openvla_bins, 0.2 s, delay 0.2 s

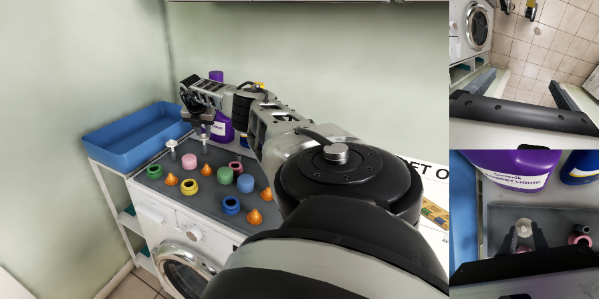R -80 -65 823, 9 59 80, 97 14 -21, 30. L -365 85 -14, 0 82 57, -45 50 -74, 110. Base. Head -63 34. Camera 513, 0 -83 -57

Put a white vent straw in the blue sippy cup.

128 128 128 128 128 129 69 128 128 128 128 128 128 255 128 128 128 128 128
